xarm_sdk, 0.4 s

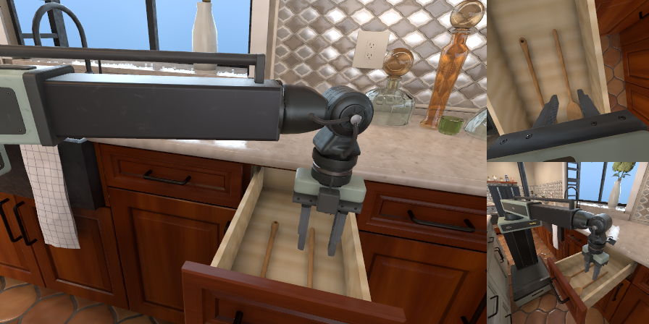R 816 235 842, -1 0 -100, 100 0 -1, 44. Camera 771 -211 1201, -20 88 -42, 97 24 4
arm.set_servo_cartesian([815.8, 235.3, 841.6, -179.4, -0.2, 89.9])
arm.set_gripper_position(338)

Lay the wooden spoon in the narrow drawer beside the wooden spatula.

arm.set_servo_cartesian([815.8, 235.2, 889.6, -179.4, -0.3, 89.9])
